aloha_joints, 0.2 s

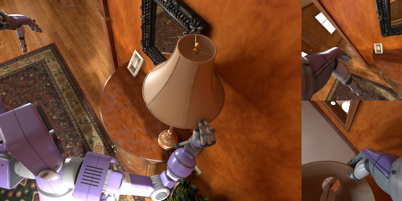R joints 16 49 48 102 44 44 57, 240 -534 603, 48 29 83, -71 -43 56, 7, tips 15 35 125, 24 57 126, 6 57 126, -10 40 66. L joints 146 25 -68 52 80 -115 27, 447 193 635, 0 0 -100, -100 0 0, 96, tips 15 12 123, 21 -106 124, 4 -106 125, -13 -107 122. Torso joints 526. Camera -82 -401 1246, 50 8 -87, 20 -98 3
[2.554, 0.438, -1.188, 0.914, 1.401, -2.007, 0.466, 1.00, 0.015, 0.012, 0.123, 0.021, -0.106, 0.124, 0.004, -0.106, 0.125, -0.013, -0.107, 0.122, 0.283, 0.858, 0.837, 1.777, 0.768, 0.763, 0.996, 0.07, 0.015, 0.035, 0.125, 0.024, 0.057, 0.126, 0.006, 0.057, 0.126, -0.010, 0.040, 0.066, 0.526]

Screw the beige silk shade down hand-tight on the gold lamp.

[2.554, 0.438, -1.188, 0.915, 1.401, -2.008, 0.466, 1.00, 0.015, 0.012, 0.123, 0.021, -0.106, 0.124, 0.004, -0.106, 0.125, -0.013, -0.107, 0.122, 0.285, 0.855, 0.839, 1.780, 0.768, 0.759, 0.990, 0.01, 0.015, 0.036, 0.125, 0.024, 0.051, 0.126, 0.006, 0.051, 0.126, -0.010, 0.040, 0.066, 0.526]
